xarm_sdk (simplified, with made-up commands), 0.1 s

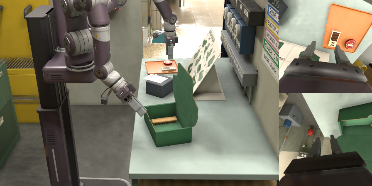R 335 -384 193, 68 -23 -70, 0 95 -31, 33. L 444 437 118, -1 -1 -100, -16 99 -1, 64. Base. Camera 435 -1665 909, -8 89 -44, 100 7 -3
right.set_servo_cartesian([334.8, -384.4, 192.5, -156.2, 39.9, -164.1])
right.set_gripper_position(297)
left.set_servo_cartesian([444.4, 436.8, 117.6, -179.5, -0.4, -170.9])
left.set_gripper_position(577)
base.move(0.0, 0.0, 0.0)

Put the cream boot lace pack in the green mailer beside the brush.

right.set_servo_cartesian([334.9, -384.2, 192.5, -156.1, 39.8, -164.1])
left.set_servo_cartesian([442.0, 472.2, 82.1, -180.2, -0.4, -171.9])
base.move(0.1, 0.2, 0.0)
